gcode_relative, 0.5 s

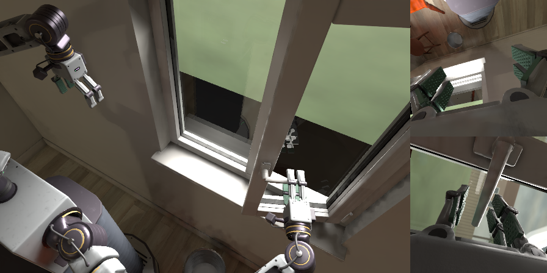R 505 -723 1425, 92 40 0, 0 0 100, 46. L 348 -54 1586, 0 0 -100, 0 100 0, 112. Camera 18 -690 2152, 54 31 -78, 51 -86 0

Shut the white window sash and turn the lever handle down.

T1 G91 G1 X0.1 Y0.8 Z-0.3 A0.2 B0.1 C0.1 S0.0
T2 G91 G1 X-0.3 Y-0.1 Z0.1
